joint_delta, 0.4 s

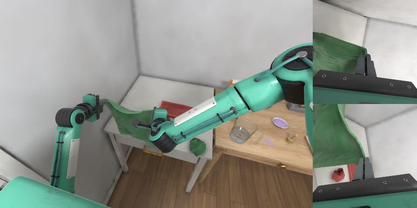R joints 102 -5 -128 108 15 -72 48, 568 152 1095, 84 37 -39, 42 -1 91, 2. L joints 0 13 22 126 28 -65 81, 568 412 1093, 91 -1 -42, 42 1 91, 3. Torso joints 790. Base. Head 16 44. Camera 134 25 1585, 69 20 -70, 28 -96 0

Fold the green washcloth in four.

R500500500500500500499498 L500500500500500499500498 B500500500 E501500
